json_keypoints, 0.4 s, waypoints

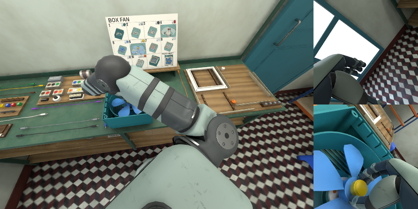R 499 -176 103, 0 1 -100, -62 -79 -1, 33, tips 13 16 105, 20 61 106, 5 61 105, -8 36 48. L 141 590 168, 0 0 -100, -63 -78 0, 81, tips 13 10 103, 18 -89 104, 3 -89 105, -11 -90 102. Base. Head -43 57. Camera 105 -44 638, 40 -37 -84, -68 -74 0
{"right": {"points": [498.5, -177.1, 222.8, 515.0, -155.5, 103.0, 482.5, -197.0, 102.6], "thumb": [13.4, 15.9, 104.8], "index": [20.1, 61.4, 105.8], "middle": [5.3, 61.1, 105.3], "ring": [-8.3, 35.6, 47.8]}, "left": {"points": [140.7, 590.6, 288.0, 109.2, 551.0, 168.2, 172.3, 629.3, 167.9], "thumb": [12.6, 10.3, 103.3], "index": [17.7, -89.0, 104.3], "middle": [3.4, -89.5, 105.3], "ring": [-10.6, -90.1, 102.1]}, "base": [0.0, 0.0, 0.000], "head": [-0.743, 0.999]}

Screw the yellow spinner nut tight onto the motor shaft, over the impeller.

{"right": {"points": [497.6, -178.1, 223.4, 492.8, -149.6, 103.5, 503.4, -205.3, 103.2], "thumb": [12.5, 14.9, 104.8], "index": [20.1, 63.9, 105.7], "middle": [5.2, 63.2, 105.3], "ring": [-8.2, 34.1, 54.3]}, "left": {"points": [141.0, 589.3, 289.1, 109.5, 550.0, 169.2, 172.6, 628.3, 169.1]}, "base": [-0.2, -0.5, 0.000]}
